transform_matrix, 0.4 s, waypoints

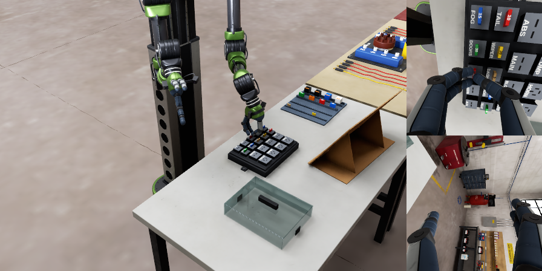R 504 -470 1258, 85 -49 -17, 15 -8 99, 126, tips 0 -75 146, 12 74 147, -12 74 147. L 456 -49 904, -10 -1 -100, 99 9 -10, 0, tips 0 7 144, 12 -9 144, -12 -9 144. Base. Camera 1425 -1189 1966, -61 54 -58, 68 73 -4
right matrix: 0.500 0.149 0.853 0.504 0.866 -0.084 -0.493 -0.470 -0.002 0.985 -0.171 1.258; gripper: 0.126; thumb: 0.000 -0.075 0.146; index: 0.012 0.074 0.147; middle: -0.012 0.074 0.147
left matrix: -0.088 0.991 -0.098 0.456 0.996 0.088 -0.010 -0.049 -0.001 -0.099 -0.995 0.904; gripper: 0.000; thumb: 0.000 0.007 0.144; index: 0.012 -0.009 0.144; middle: -0.012 -0.009 0.144
base: 0.000 0.000 0.000

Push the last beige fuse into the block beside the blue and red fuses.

right matrix: 0.500 0.150 0.853 0.503 0.866 -0.084 -0.493 -0.470 -0.003 0.985 -0.172 1.258
left matrix: -0.333 0.939 -0.090 0.443 0.943 0.331 -0.032 0.012 -0.001 -0.096 -0.995 0.936; gripper: 0.019; thumb: 0.000 0.019 0.146; index: 0.012 -0.018 0.147; middle: -0.012 -0.018 0.147
